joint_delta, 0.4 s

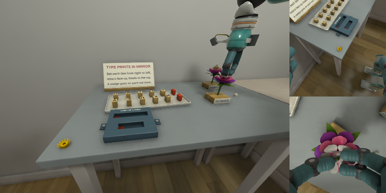R joints 67 86 -51 93 -87 88 -94, 477 -434 107, 0 1 -100, 47 -88 -1, 6, tips 0 -13 130, 12 12 131, -12 9 129. L joints 21 69 24 131 -71 81 -115, 362 234 241, 28 -69 -67, -95 -32 -7, 126, tips 0 75 145, 12 -74 147, -12 -74 147. Torso joints 454. Base. Head -17 26. Camera 194 -27 210, 86 -26 -44, -29 -96 0

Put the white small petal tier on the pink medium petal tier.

R493497497500495491501494t500502499i500497499m500500500
